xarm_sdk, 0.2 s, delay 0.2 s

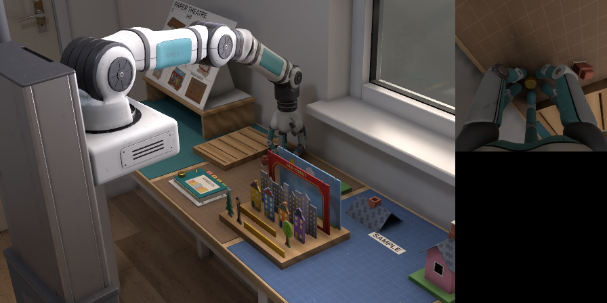R 746 184 15, 0 0 -100, -9 100 0, 38, tips 0 -27 147, 25 -8 147, 16 22 146, -15 22 146, -25 -8 147. Base. Camera -497 -1113 929, 55 71 -45, 77 -63 -5
arm.set_servo_cartesian([745.8, 183.7, 14.8, -179.8, 0.0, -174.7])
arm.set_gripper_position(202)
arm.move_thumb(0.0, -26.5, 146.5)
arm.move_index(25.5, -7.9, 146.5)
arm.move_middle(16.3, 22.0, 146.5)
arm.move_ring(-15.1, 21.8, 146.5)
arm.move_little(-25.2, -8.3, 146.6)
base.move(0.0, 0.0, 0.0)

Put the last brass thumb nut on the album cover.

arm.set_servo_cartesian([745.5, 183.6, 12.8, -179.8, 0.0, -174.7])
arm.set_gripper_position(162)
arm.move_thumb(0.0, -21.5, 146.5)
arm.move_index(20.4, -6.9, 146.5)
arm.move_middle(13.4, 17.8, 146.4)
arm.move_ring(-13.1, 17.7, 146.4)
arm.move_little(-20.0, -6.4, 146.6)
